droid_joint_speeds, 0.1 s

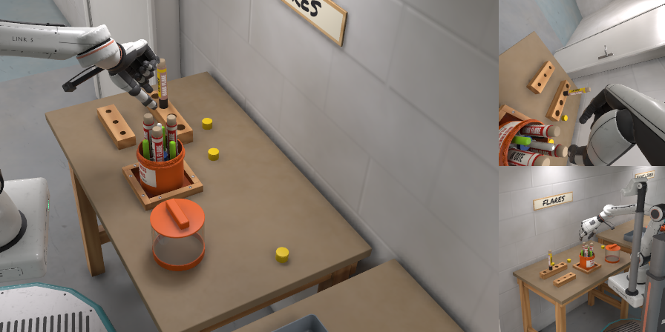R joints -15 -22 129 -121 -51 79, 470 216 278, 54 2 -84, -4 100 0, 31, tips 21 30 176, 22 103 178, 9 62 105, -14 57 93, -30 56 84. Torso joints 421. Camera 409 -1142 1192, 18 74 -65, 98 -20 5

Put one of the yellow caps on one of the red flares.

[0.12, 0.71, -0.51, 0.38, -0.27, -0.48, 0.77, 0.000, 0.000, 0.000, 0.000, 0.000, 0.000, 0.000, 0.000, 0.000, 0.000, 0.000, 0.000, 0.000, 0.000, 0.000, 0.000]
